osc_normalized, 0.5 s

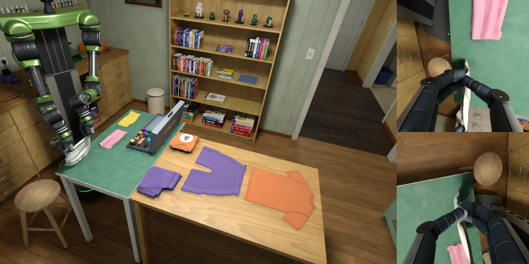R 564 -333 943, -20 -7 -98, -94 -25 22, 0, tips 0 -6 142, 12 6 144, -12 4 144. L 510 -169 952, -21 -7 -98, 94 25 -22, 0, tips 0 6 141, 12 -4 144, -12 -4 144. Base. Camera 1799 -695 1895, -49 65 -58, 77 63 6

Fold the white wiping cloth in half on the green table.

[0.103, 0.037, -0.075, 0.000, 0.000, 0.000, 0.99, 0.000, 0.000, 0.000, 0.000, 0.000, 0.000, 0.000, 0.000, 0.000, 0.111, 0.040, -0.059, 0.000, 0.000, 0.000, 1.00, 0.000, 0.000, 0.000, 0.000, 0.000, 0.000, 0.000, 0.000, 0.000, 0.000, 0.000, 0.000]
